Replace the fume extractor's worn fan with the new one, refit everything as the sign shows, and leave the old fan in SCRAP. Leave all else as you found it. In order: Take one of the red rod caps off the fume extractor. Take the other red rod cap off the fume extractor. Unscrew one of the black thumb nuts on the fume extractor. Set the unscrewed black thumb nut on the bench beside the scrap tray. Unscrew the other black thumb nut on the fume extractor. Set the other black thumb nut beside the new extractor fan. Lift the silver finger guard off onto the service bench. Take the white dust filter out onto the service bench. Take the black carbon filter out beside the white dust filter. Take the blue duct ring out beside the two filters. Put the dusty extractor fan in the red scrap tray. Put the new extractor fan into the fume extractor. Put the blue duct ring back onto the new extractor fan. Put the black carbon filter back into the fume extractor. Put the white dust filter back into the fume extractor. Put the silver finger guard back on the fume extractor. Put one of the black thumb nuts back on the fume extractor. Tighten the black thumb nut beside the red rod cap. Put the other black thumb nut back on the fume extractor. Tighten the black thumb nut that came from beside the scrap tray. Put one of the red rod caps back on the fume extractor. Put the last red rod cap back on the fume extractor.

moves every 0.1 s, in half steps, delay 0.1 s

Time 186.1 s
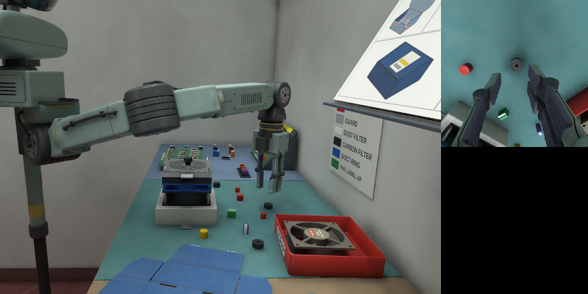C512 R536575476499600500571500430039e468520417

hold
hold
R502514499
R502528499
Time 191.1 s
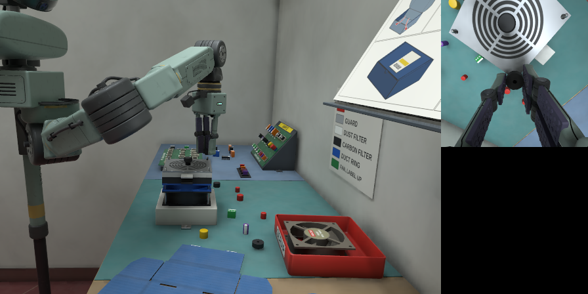C512 R493550477500600500434500575023e455519401

R500518500
R500516500
R500510500
R500504500
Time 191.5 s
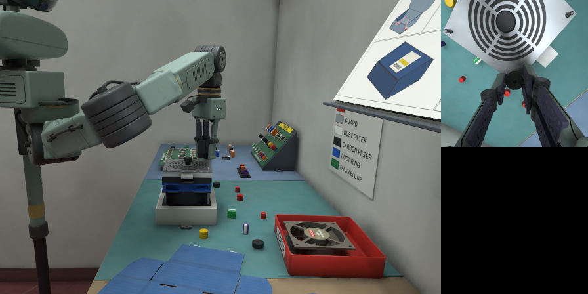C512 R493553477500600500434500575023e455521401

hold
hold
R500504500500546500500
R500504500500592500500
R500504500500614500500e470450496
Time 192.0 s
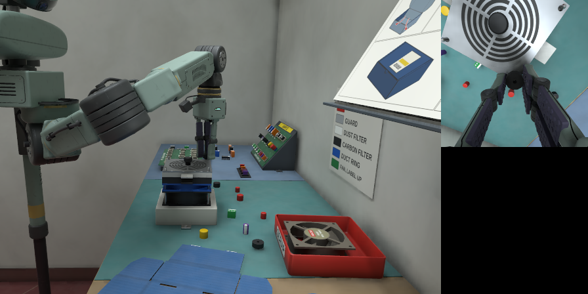C512 R493553477500600500450500587023e455520400

R500504500500618500500
R500504500500616500500
R501504502500616500500e486478500
R503504500500618500500e497498500
